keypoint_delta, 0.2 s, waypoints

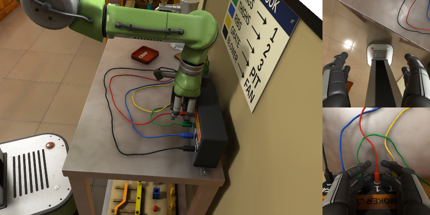R 105 487 514, -3 100 0, 1 0 100, 22, tips 18 -18 146, 18 19 147, -18 20 146, -18 -18 146. L -294 332 814, 0 100 0, 41 0 -91, 126, tips 18 74 147, 18 -74 147, -18 -74 147, -18 74 147. Base. Camera 539, 7 68 73, 99 -11 0

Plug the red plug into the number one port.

R500490500500500482500500518t500488500i500511500m500511500r500485500 L500499500500501500500501500 B500500500
